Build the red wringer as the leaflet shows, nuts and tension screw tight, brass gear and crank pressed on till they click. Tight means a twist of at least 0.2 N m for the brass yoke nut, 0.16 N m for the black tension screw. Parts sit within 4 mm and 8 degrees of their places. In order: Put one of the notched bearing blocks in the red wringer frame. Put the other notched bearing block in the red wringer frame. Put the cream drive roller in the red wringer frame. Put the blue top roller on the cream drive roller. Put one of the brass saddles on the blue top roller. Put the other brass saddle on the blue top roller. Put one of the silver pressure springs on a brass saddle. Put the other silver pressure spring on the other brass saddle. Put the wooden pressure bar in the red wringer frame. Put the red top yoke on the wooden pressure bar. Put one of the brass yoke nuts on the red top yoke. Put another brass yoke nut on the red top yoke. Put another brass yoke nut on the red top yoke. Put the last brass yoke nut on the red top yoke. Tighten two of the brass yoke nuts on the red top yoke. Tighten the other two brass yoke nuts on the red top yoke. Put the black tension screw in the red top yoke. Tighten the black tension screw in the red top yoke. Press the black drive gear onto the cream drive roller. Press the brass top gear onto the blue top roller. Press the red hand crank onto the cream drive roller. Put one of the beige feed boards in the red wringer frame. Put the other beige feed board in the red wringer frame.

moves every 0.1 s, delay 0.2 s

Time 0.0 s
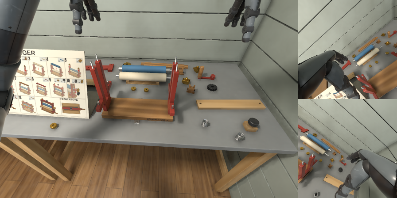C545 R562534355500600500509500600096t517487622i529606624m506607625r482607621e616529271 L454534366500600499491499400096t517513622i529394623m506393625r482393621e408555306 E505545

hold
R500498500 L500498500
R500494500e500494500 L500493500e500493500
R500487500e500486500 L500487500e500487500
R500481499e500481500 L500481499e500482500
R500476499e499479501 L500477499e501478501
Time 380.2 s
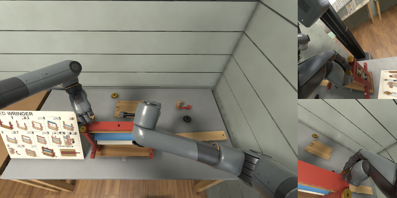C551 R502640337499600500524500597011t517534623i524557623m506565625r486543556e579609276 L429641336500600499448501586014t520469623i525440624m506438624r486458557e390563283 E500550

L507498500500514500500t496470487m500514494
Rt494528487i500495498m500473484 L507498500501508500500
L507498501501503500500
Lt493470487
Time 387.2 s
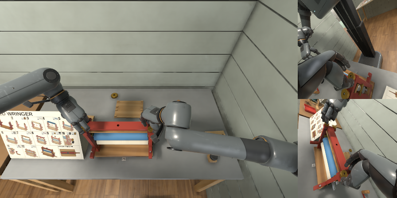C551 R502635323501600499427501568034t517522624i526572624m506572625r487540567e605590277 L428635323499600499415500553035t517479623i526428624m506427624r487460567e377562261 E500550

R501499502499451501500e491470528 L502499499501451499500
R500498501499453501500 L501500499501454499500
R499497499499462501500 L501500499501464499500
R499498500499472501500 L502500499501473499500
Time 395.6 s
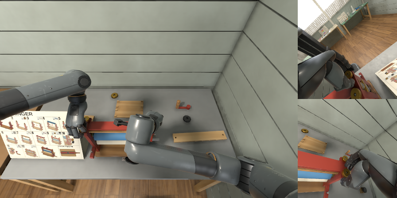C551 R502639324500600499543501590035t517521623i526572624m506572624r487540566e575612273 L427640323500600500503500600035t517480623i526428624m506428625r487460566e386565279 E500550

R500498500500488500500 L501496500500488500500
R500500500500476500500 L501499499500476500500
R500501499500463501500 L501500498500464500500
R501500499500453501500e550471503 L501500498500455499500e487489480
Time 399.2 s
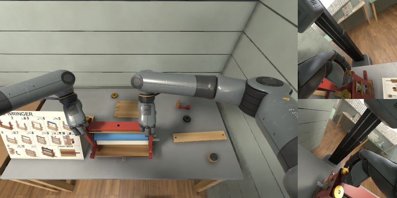C551 R502640324500600500478500402020t516528624i525566625m506562625r487540566e580569306 L427641323501600500467500595015t518468623i525439623m506436624r487458557e385563276 E500550

R501499497500552501500t504524492m500491496r500500497 L502499499500528501500m500511496
R501499497500551501500t504524492i499486496m500490496r500500497 L502499498500516501500
R500500498501550500500 Lt499481493i500506498m500512495
R500500498501547500500i499487496r500500497
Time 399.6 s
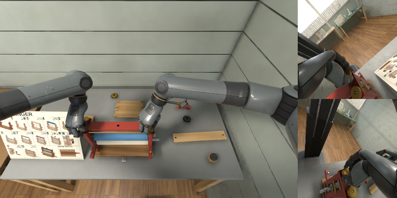C551 R503640324501600500415501447016t515530623i525564624m506561623r487540563e598568297 L427640323501600500517500599015t518469623i525438623m506436624r486457556e387565279 E500550

R500500498501543501500t505522492i499488496m500492496r500500497
R499500497501542501500t505520493i499489497m500492497
R499500497501543501500t505519494m500493497r500501498
R499500497501545501500i499490497
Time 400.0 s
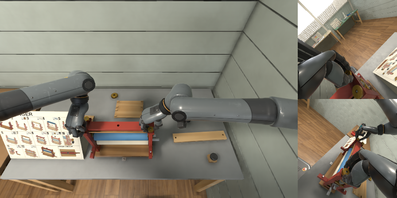C551 R503640324502600499400502507016t515530623i525564624m506561624r487540560e606568290 L427640324500600500519500598015t518469623i525438623m506436624r486457556e388565280 E500550

R498500497501548500500t504518494m500494497r500501499
R498501498501551500500i499491497r500501499
R498501499501552500500t504517495m500495498r500501499
R498501499501553500500t505519494r500501499e460542494
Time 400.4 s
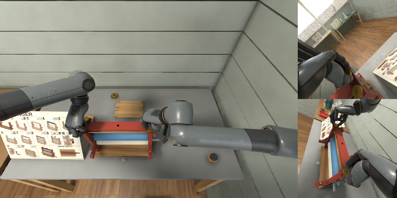C551 R502640324501600498434501575016t516530623i525564624m506561624r487541558e604590277 L427640324500600500519500598015t518469623i525438623m506436624r486457556e387565280 E500550

R498501500501553499500t505521493i499490497m500494497r500501499 L501499498t499479492
R498501500501550499500m500493497
R499500500501541499500t505522493
R499499500501530499500e465515500
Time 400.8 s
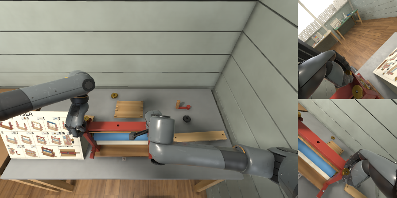C551 R502640324499600499508501600016t515529623i525563624m506561623r486542556e585607274 L427640324500600500519500598015t518469623i525439623m506436624r486457556e387565280 E500550

R499499500500516499500
R499499500500505499500
hold
hold
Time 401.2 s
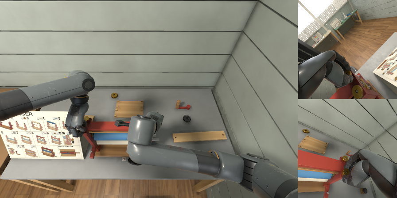C551 R503640324499600499543501590016t515529623i525563624m506561624r486543556e576611274 L427640324500600500519500598015t518469623i525439623m506436624r486457556e387565280 E500550

Rt503511497i500495499m500497499 Lt499489497i500503500m500506498
Rt500499500i500499500m500499500 Lt500499500i500499500m500501500
Ri500501500m500501500 L501498498t500501500m500499500
R499499500t500499500i500502500m500502500 Lt500501500i500498500m500498500
Rt500499500i500503500m500503500 Lt499501500i500498500m500497500
Rt500498500i500503500m500503500 Lt499501499i500497500m500497500
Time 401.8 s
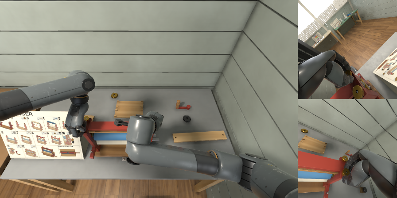C551 R502640324500600500544500590019t515527623i525564624m506562624r486543556e576611274 L427640324500600500519500598019t519471624i525437623m506435625r486457556e387565280 E500550

Rt501493500i501507500m500509500r500499504 Lt499507500i501493501m500494500r500501504
Rt502494500m500510500r500499505 Lt498508500i501493501r500503506
Rr500499505 Lm500496500r500502507
Rt501499500m500502500r500499506 Lt499502500i500497500m500498500r500501506
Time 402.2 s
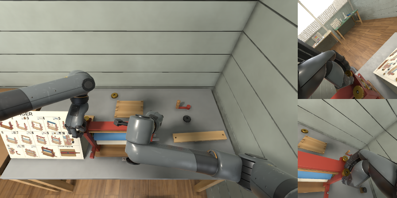C551 R502639324500600500544500590026t515525623i525568624m506566624r486542557e576611274 L427640323500600500519500598025t518474623i525434624m506432625r486457557e387565280 E500550

Rr500499505 Lr500500504
Rr500499504 Lr500500503
R500499500 L500499500i500499500
R500497500r500500501 L500497500
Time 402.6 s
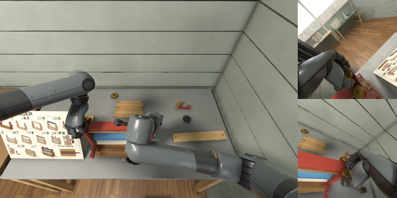C551 R502639324500600500543500590035t516521623i526573624m506573624r487541565e576611274 L427640323500600500519500598035t517479623i526428624m506428625r487459565e387565280 E500550

R500496500500494500500r500500501 L500496500500495500500
R500498500500484500500 L500497499500485500500
R500501500500471500500 L500499499500474500500e495495494
R500500500500458501500 L501500499500463500500
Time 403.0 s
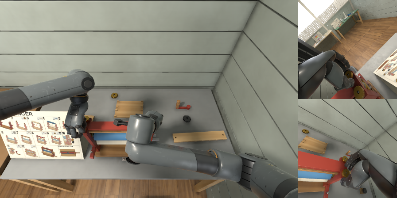C551 R502638324500600499540500592035t516521623i526573624m506573624r487540566e577610275 L427639324500600500516500599035t517479623i526428624m506428625r487459566e387564280 E500550

R501499499500450501500e551466503 L502500498500456499500
R501499498500448500500 L502500498500454499500
R501499498499448501500 L501500499500454499500
R500499499499447501500 L500500499500454499500
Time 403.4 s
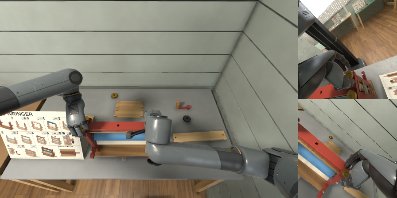C551 R502639324501600500483500599035t516521623i526573624m506573624r487540567e594601276 L427639323500600500464500593035t517479623i526428624m506428625r487459566e383562275 E500550

R500498500500448501500e522450518 L500500500500455499500e487480473
R501499501499451501500 L500500500500457499500
R501499501499454501500 L500500500501459500500
R501499502499456501500 L501500499501460500500
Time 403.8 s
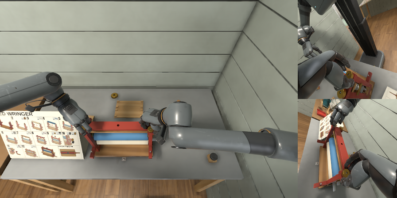C550 R502639323501600500417501556035t516521623i526573624m506573624r487540567e607582281 L428639323500600499413500549035t517479623i526428624m506428625r487459566e378556264 E500550

R501498501499456501500 L501500498501461499500
R500498500499456500500e478490523 L501500498501462499500
R499498500499457500500 L500500499501462500500
R499498500499455500500 L501500499501466500500
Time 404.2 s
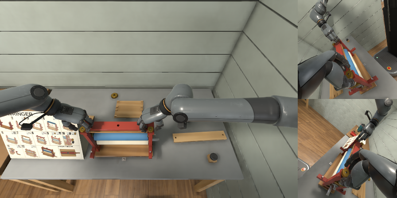C551 R503639323501600500400501491035t516521623i526573624m506573624r487540567e604564293 L428639323499600499401499489035t517479623i526428624m506428625r487459566e374546253 E500550

R499499500499451500500 L502500499501472499500
R499500500499448500500 L503501499501481498500
R499499501499447499500e454500522 L502504499
R498499501499447499500 L501505499t500494500i500504500m500506500
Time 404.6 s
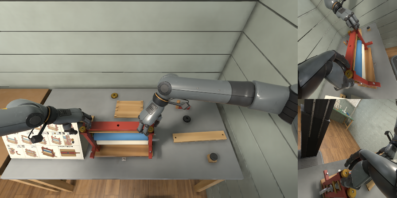C551 R502638324500600501429500429035t516521623i526573624m506573624r487540567e591567302 L428639323499600499419499441035t517479623i526428624m506428625r487459566e374538247 E500550

R498499500499447499500 L500503499500500500500t500489500i499510500m500511500
R499500499500453499500e462496511 Lt500497499i500501500m500502499
R500499500500464499500 Lt501489497i500505499m500505498r500500498
R501501500500478499500 L500500499500505501500t502482494i499507498m500508496r500500497
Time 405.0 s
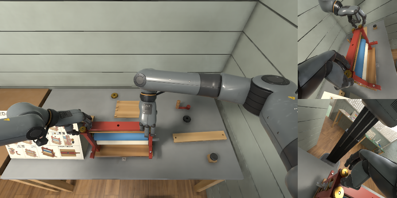C551 R502638324499600499502499400035t516521623i526573624m506573624r487540567e573567309 L429641322500600500424500435027t517475624i526431624m506432625r487459566e374539246 E500550

R501504499501491499500 L499500500500514501500t502479493i499511497m500511496
R500504500t500505500i500495500m500495500 L499500501500524501500t501487496i500506498m500509497r500500497
R500503501t500511500i499490500m500490500 L500500501500533500500t501486496i500506499m500510497r500500497
Rt500503500i500499500m500499500 L500500502499538500500t501484495i500506498m500511496
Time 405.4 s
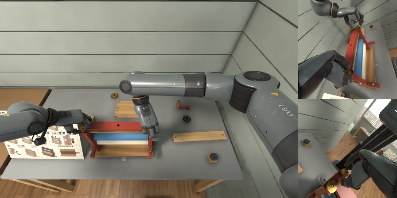C550 R502639324500600500537500407035t516521623i526573624m506573624r487540567e565566311 L428641322499600500418499443016t518467622i525436623m506434624r487459564e374540247 E500550

Rt501511498i500495499m500496499r500500498 L500500502499542500500t501481493i499507498m500512496r500500497
R500500500499502500500t500498500i500499500m500497500r500499500 L500500501500545500500t500480493m500511496e506526527
R501500500499512500500i500501500m500496500r500500501 L501500501500547500500t500479493i499508498m500512496r500499497
R502500500500524500500m500497501r500500501 L501500501499547500500
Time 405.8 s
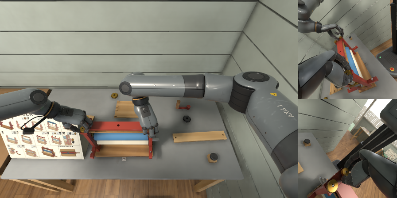C550 R502640324500600500537500407024t517528623i525568624m506568624r487540566e565566311 L428641322500600500400500495015t518468622i525438623m506435624r487459561e375548254 E500550

R502500500501537500500t501504500i500497500m500499500e527502494 L502500501499546501500
R502500499500547500500t501514496i499492498m500496498r500500497 L502500500500546501500t500478492r500499498
R502500499500552501500t502523493i499487497m500492496e542502486 L502500500500547501500e515512528
R502500498500552501500t501501500i500500501m500500501r500500501 L502500500499547501500
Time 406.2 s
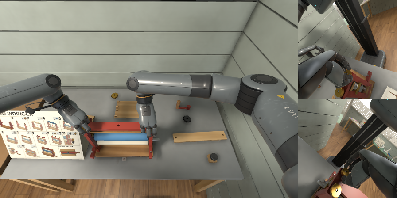C551 R502640324501600500494500400021t517528623i525567625m506563624r487540567e576568308 L428640323501600500426500568015t518468623i525438623m506436624r487458558e381560269 E500550

R502499497500552501500t503509498i500496499m500497500r500501500e544497480 L502499500500546501500
R502499497500552501500t504519494i499491497m500493497r500501498 L501499499500544501500
R502500497500550501500t505525491i499488495m500490495r500500497 L502499499500535501500
R501500497500548500500i499488496m500491496r500500497 L502500498500525501500
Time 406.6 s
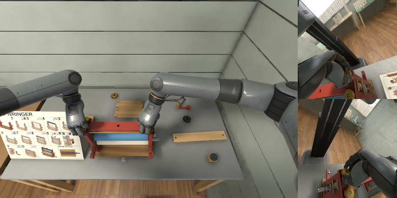C551 R502640324501600500424501435017t515529623i525565625m506562624r487541566e594566299 L427640323501600500487500599015t518468623i525438624m506435624r486458556e386563278 E500550

R501500496501545500500i499487496m500490496r500500497 L502500498500514501500t499479492i500506498
R500500495501542501500m500491497
R499500495500542501500t505523492i499486496r500500497
R498500495500544501500m500492497
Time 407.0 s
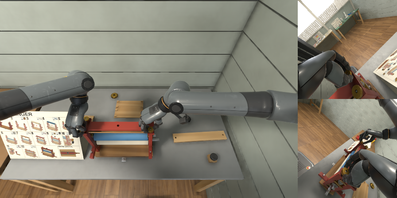C551 R503640324502600500400502500014t515532622i525565624m506560623r487541561e605566291 L427640324500600499519501598015t518468623i525438624m506435624r486458556e388564280 E500550

R498500495501547501500t505521493i499488497m500493497r500501497
R498500496501550500500t505520494i499489497m500494498
R497501497501552500500t505518495i499490497m500495498r500501498
R497501497502553500500t505516495i499491497m500496498r500501499
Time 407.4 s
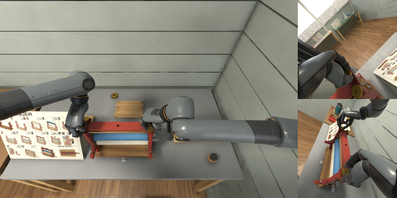C551 R503640324501600499417501556014t515531623i525564624m506559623r487541559e607579282 L427640324500600499519501598015t518468623i525438624m506435624r486458556e387564280 E500550

R497501498501553500500t505515496i499492498m500497499r500501499e459543495
R496501499501552500500i499493498
R496501500501548499500
R497500500501539499500t506516496
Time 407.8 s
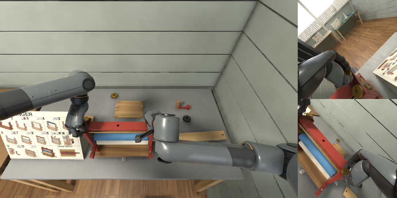C551 R503640324500600499483501599015t515530623i525564624m506559623r486542557e595599277 L426640324500600499519501598015t518468623i525438624m506435624r486458556e387564280 E500550

R497500500501527499500e468513500
R497500500500514500500
R497500501500504500500
hold
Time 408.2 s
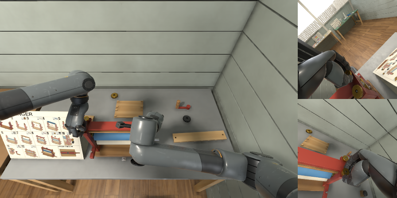C551 R503640324500600500541500591016t515529623i525564624m506560624r486543557e578610275 L427640324500600500519500598015t518468623i525438624m506436624r486458556e388564280 E500550

Rt506514496
Rt504509498i500496499m500498499 Lt499486496i500504499m500507497
Rt501502500i500499500m500499500 L501499497t500497499i500501500m500502499
R497499501t500499500i500501500m500501500 Lt500501500i500499500m500499500
Rt500499500i500502500m500502500 Lt500501500i500498500m500498500
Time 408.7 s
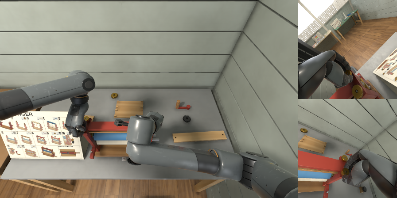C551 R503640324500600499544501590016t515529623i525564624m506560624r486543557e576610275 L427640324500600499519500598016t518469623i525438624m506436624r486458556e387564280 E500550

Rt500499500i500502500m500502500 Lt499500499i500497500m500497500
Rt501498500i500503500m500502500 Lt499500499i500497500m500497500
Rt501494500i501507500m500508500r500499502 Lt498506499i501493500m500494500r500501502
Rt502493500m500511500r500498506 Lt498507500r500501505
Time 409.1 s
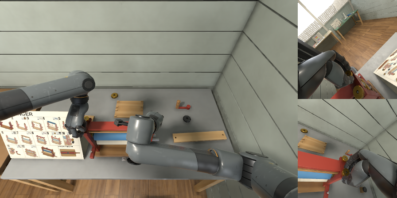C551 R502640324500600499544501590021t514527624i525566624m506563624r486543557e576610275 L427640323500600499519501598021t519472623i525436624m506434624r486458556e387564280 E500550

Rt501495500i500504500m500510500r500497507 Lt498508501i501494501r500501505
Rt501498500m500504500r500498506 Lt499503501m500498500r500501506
Rr500500505 Lr500501505
Lr500501505
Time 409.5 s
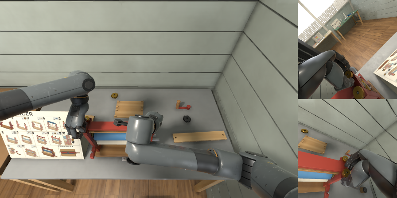C551 R502640324500600500544500590036t516520624i526572625m506574624r487540563e576610276 L427640323500600499519501598035t517480623i526429624m506428624r487459561e387564280 E500550

Rt500501500m500499500 L500499500t500499500
R500498500r500500501 L500497500
R500496500500497500500 L500496500501498500500
R500497500500487500500 L500497500501489500500
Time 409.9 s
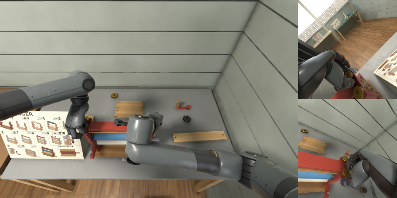C551 R502640324500600499544500590036t516521624i526572625m506573624r487541566e576610276 L427640323500600499519501598035t517479624i526428625m506427624r487460566e387564280 E500550

R501500500500474500500 L500499499500477500500
R501501499500461500500e543477503 L501500499500465500500e493495491
R501500499500452501500 L502500499500458500500
R501499499499448501500 L502500499500455499500
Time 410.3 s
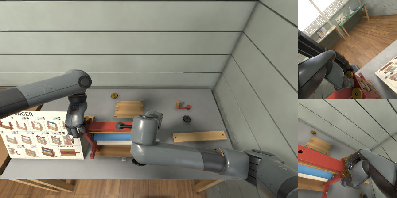C551 R502639324501600500517500599035t516521624i526572625m506573624r487540567e587604277 L427639323500600500494500600035t517479624i526428625m506427624r487460567e385563277 E500550

R500499498499448501500e541458505 L501500498500454499500
R500498499500448501500 L500500498500454499500
R500498499500448501500 L500500500500454499500e486480473
R500499500499450501500 L500500500500456499500
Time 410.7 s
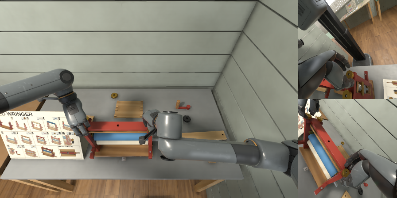C551 R502639323501600499442501582035t516521624i526572625m506573624r487540567e604587279 L428639323499600500432500573035t517479624i526428625m506427624r487460567e379559268 E500550

R501499502499453501500 L500500500501458499500
R501498502499456501500 L500500500501461499500
R501498502499458501500 L501500499501463499500
R500498501499458501500 L501500498501463499500
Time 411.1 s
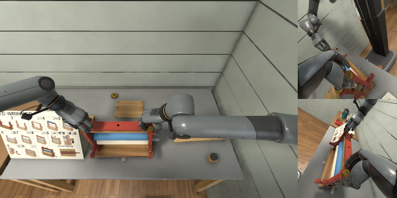C551 R502639323501600500404501529035t516521624i526572625m506573624r487540567e607571287 L428639323499600499403500523035t517479624i526428625m506427624r487460567e376552259 E500550

R500498500499457500500 L500500498500462500500
R499498500499455500500 L501500499500463500500
R499499500499452500500 L502500499501469500500
R499499500499449500500 L503500499501477499500
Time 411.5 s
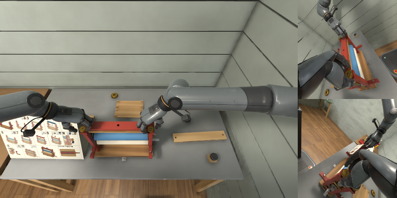C551 R503638323501600500406501466035t516521624i526572625m506573624r487540567e600562297 L428639322499600499406499466035t517479624i526428625m506427624r487460567e374542250 E500550

R499499500499448500500 L503502499501488499500
R498499501499448499500e454501519 L501505499t500496500i500503500m500503500
R498500501500447499500 Lt500491500i499509500m500508500
R498499501500450499500 Lt500498500i500501500m500500501
